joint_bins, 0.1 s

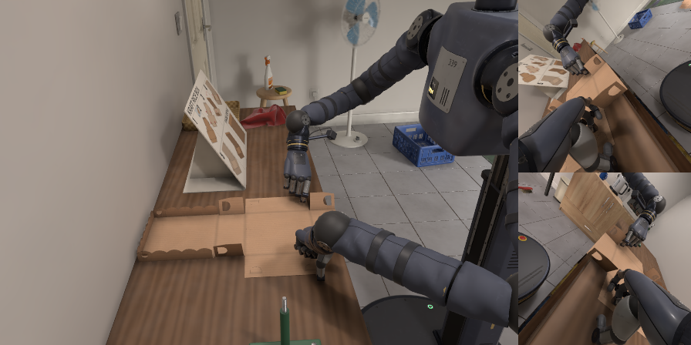R joints 24 45 -48 106 77 -59 -59, 415 -130 -3, 12 6 -99, -5 100 5, 28, tips 16 17 106, 16 78 108, 6 43 74, -10 41 66, -22 39 60. L joints 17 49 -42 111 75 -57 -56, 401 155 -2, 13 -4 -99, -4 100 -5, 29, tips 16 -17 107, 16 -78 108, 6 -44 75, -10 -40 66, -21 -39 60. Torso joints 741. Base. Camera 498 826 636, 3 -87 -50, -100 -1 -5

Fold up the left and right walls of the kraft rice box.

128 128 128 128 128 128 128 76 128 128 128 128 128 128 128 128 128 128 128 128 128 128 128 128 128 128 128 128 128 128 77 128 128 128 128 128 128 128 128 128 128 128 128 128 128 128 128 128 128 128
